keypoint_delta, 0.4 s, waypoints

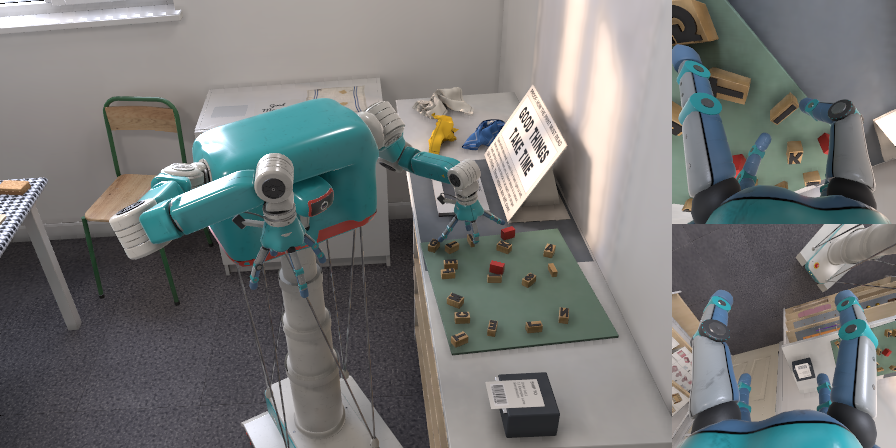R -157 849 1042, 0 100 1, 89 0 46, 126, tips 0 -73 123, 72 0 123, 0 72 123, -72 0 123. L 308 1242 1646, 14 99 2, -15 0 99, 49, tips 0 31 123, 94 0 110, 0 -31 123, -95 0 110. Base. Camera 1288, -4 58 81, 100 8 0

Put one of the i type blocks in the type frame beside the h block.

R500500500 L499514499503501488499501514t500492500i502500498m500507500r499500499 B500500500
